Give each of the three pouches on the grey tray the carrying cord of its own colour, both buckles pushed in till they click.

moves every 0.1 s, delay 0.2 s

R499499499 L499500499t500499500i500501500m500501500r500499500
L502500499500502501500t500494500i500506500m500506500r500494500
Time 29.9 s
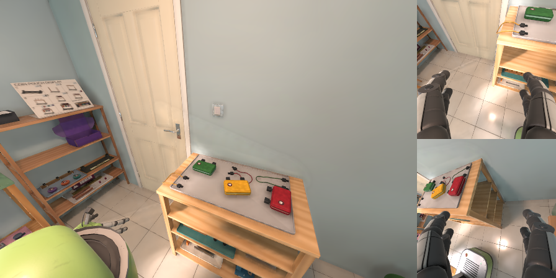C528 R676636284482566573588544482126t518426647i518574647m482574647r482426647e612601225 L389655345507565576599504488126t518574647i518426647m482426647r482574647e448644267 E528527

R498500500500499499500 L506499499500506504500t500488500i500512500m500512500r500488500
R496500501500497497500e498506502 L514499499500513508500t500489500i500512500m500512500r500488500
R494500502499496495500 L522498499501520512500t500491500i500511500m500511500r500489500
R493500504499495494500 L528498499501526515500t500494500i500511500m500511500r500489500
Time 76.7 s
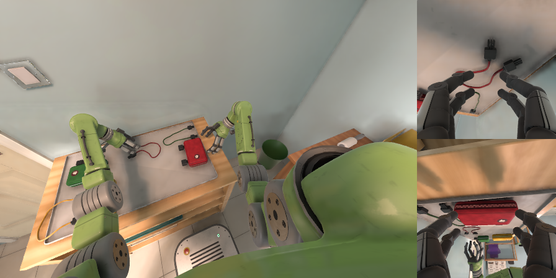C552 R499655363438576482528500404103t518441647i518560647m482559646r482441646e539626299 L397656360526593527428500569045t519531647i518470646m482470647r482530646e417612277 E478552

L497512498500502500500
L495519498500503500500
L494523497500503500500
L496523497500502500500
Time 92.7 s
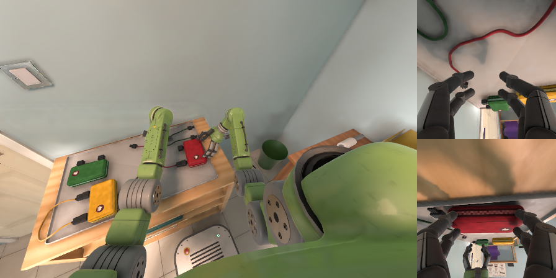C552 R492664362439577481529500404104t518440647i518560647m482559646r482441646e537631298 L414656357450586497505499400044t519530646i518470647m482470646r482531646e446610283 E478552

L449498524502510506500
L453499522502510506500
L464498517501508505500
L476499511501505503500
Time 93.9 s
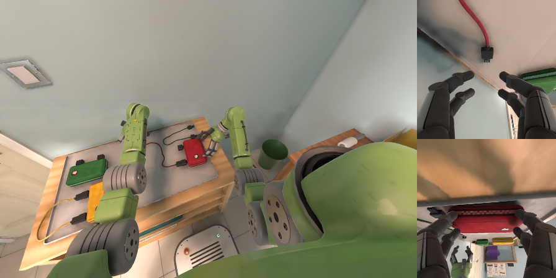C552 R492663362439577481529500404104t518440647i518560647m482559646r482441646e537631298 L385655373440580509485499401044t519530646i518470647m482470646r482531646e436605291 E478552

L501520498
L502523498
L502522498
L501519498
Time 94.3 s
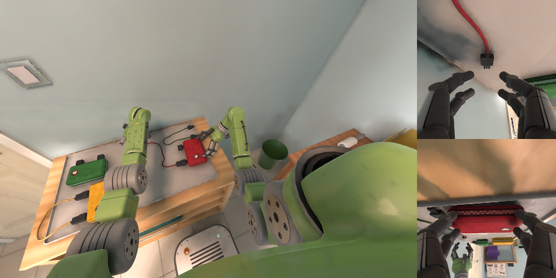C552 R492663362439577481529500404104t518440647i518560647m482559646r482441646e537631298 L385664372440580509485499401044t519530646i518470647m482470646r482531646e436607291 E478552

L500514498
L500509498
L500504499
hold
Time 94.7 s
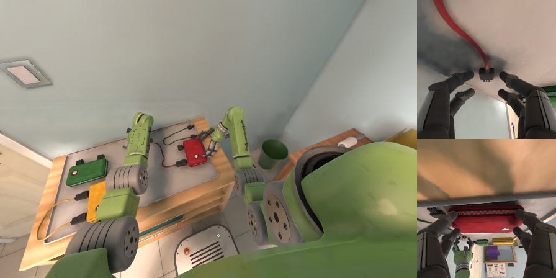C552 R492663362439577481529500404104t518440647i518560647m482559646r482441646e537631298 L385669372440580509485500401044t519530646i518470646m482470646r482531646e436608291 E478552

hold
hold
Lt500495500i500505500m500505500r500495500
Lt500489500i500510500m500511500r500490500
Lt500488500i500511500m500512500r500489500
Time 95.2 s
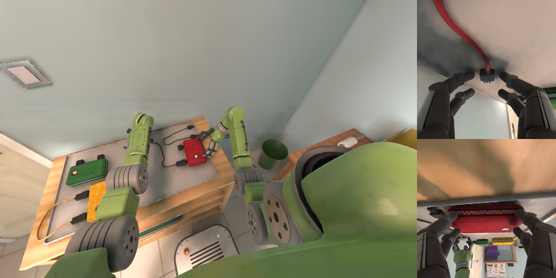C552 R492663362439577481529500404104t518440647i518560647m482559646r482441646e537631298 L385669373440580509485500401042t519529646i518471646m482471646r482530646e436608291 E478552

Lt500488500i500512500m500512500r500489500
L499502496t500489500i500513500m500511500r500489500
Lt500501500i500504499m500505500r500490500
Lt500502499i500501499m500505500r500496500
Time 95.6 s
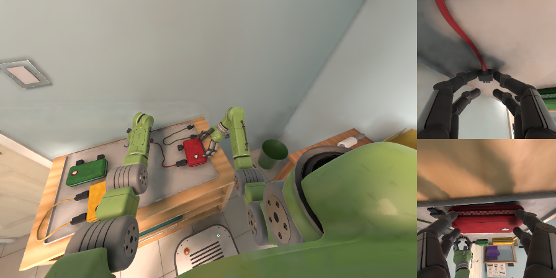C552 R492663362439577481529500404104t518440647i518560647m482559646r482441646e536631298 L385668373440580510485501401024t519517647i518476648m482484647r482517646e436608291 E478552

Lt500496499i500506498m500501500
Lt500485496i500520494m500514494r500488495
Lt500476490i500534486m500526485r500475486
Lt500472485i500543478m500533479r500468480
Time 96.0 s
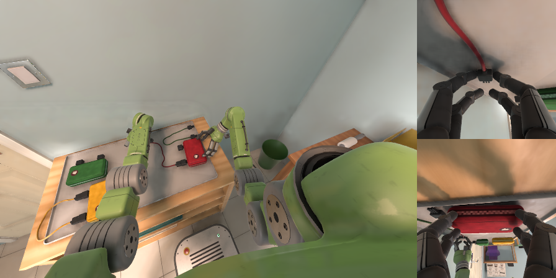C552 R492663362439577481529500404104t518440647i518560647m482559646r482441646e537631298 L385669373440580509485500401023t519515647i518476647m482493644r482508644e436608291 E478552

Lt500474486i500542479m500526484r500475484
Lt500476487i500540480m500524485r500476485
hold
Lt500476488i500540481
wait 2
L499495496t500475487i500541479m500525484r500475484
L500489496499501500500
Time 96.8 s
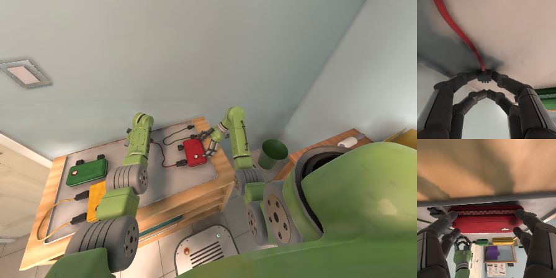C552 R492663362439577481529500404104t518440647i518560647m482559646r482441646e537631298 L385669373440580510485500401021t519514646i518476647m482496643r482506643e436608291 E478552

L504481498500507500500t500477489i500539482m500522487r500478487
L509480497500514500500t500483493i500529489m500514493r500486493
L512485496500518500500t500488495i500524492m500508497r500492497
L513493495500519500500t500485493i500527490m500512494r500489494
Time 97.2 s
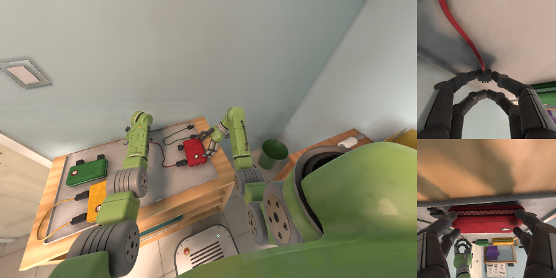C553 R492663361439577481529500404104t518440647i518560647m482559646r482441646e537631297 L387663372442580515475500403021t519514647i518477647m482496643r482506643e437611286 E478552

L514498496500520500500t500482492i500530488m500515492r500485492
L513500497500521500500t500484493i500526490m500512494r500488494
L513500498500521500500t500485494i500524491m500510495r500490495
L513500497500520500500t500486494i500522492m500509496r500492496
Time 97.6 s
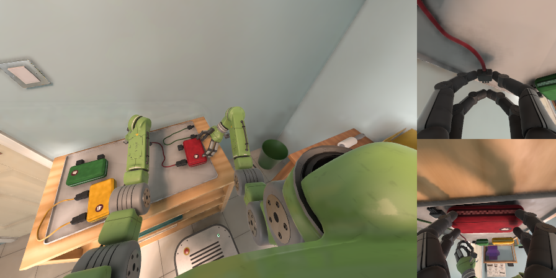C552 R492662362439577481529500404104t518440647i518560647m482559646r482441646e537631298 L393661372448580531449500414022t519515647i518477647m482495643r482506643e438619276 E478552

L513499496500520500500
L514500496500520500500
L514500496500520500500
L514499497500520500500
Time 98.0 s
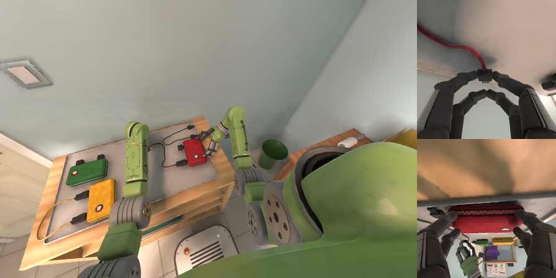C552 R492662362439577481529500404104t518440647i518560647m482559646r482441646e537631298 L399661371459580544426500432022t519515647i518477647m482495644r482507644e439624268 E478552

L513499497500521500500
L513499497500521500500
L513500496500521500500
L514500496500520499500
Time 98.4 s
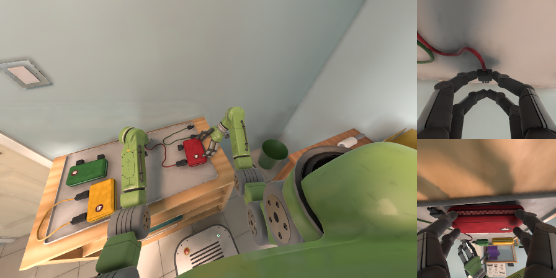C552 R492663362439577481529500404104t518440647i518560647m482559646r482441646e537631298 L405661370473580554410499457022t519515647i518477647m482495644r482507644e438627263 E478552

L514499496500520499500
L514499497500520500500
L514500496500521500500
L514500496500521500500
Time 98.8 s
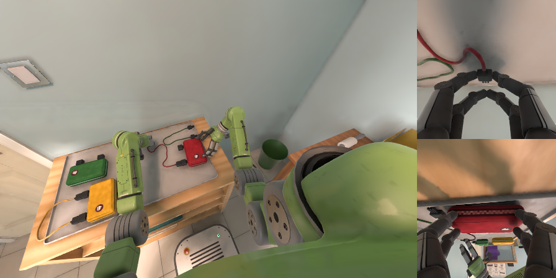C552 R492662362439577481529500404104t518440647i518560647m482559646r482441646e537631298 L412661369492580560401499488022t519515647i518477647m482495644r482507644e438628260 E478552

L514499496500521499500
L513499496500520499500
L513499496500520500500
L514500496500521500500
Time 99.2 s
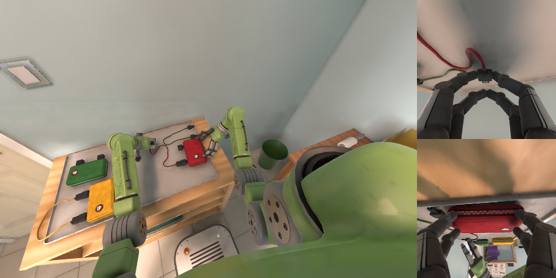C552 R492663362439577481529500404104t518440647i518560647m482559646r482441646e537631298 L418661368510580559401500517022t519515647i518477647m482495644r482507644e436628259 E478552

L514500496500521500500
L514499496500520499500
L514499496500520499500
L514499496500520500500
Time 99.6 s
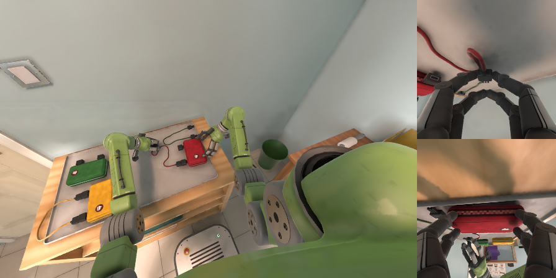C552 R492663362439577481529500404104t518440647i518560647m482559646r482441646e537631298 L424661367527580554411500545022t519515647i518477647m482495644r482507644e434627261 E478552

L513499496500521500500
L513499496500521500500
L513499495500520500500
L514499495500520500500
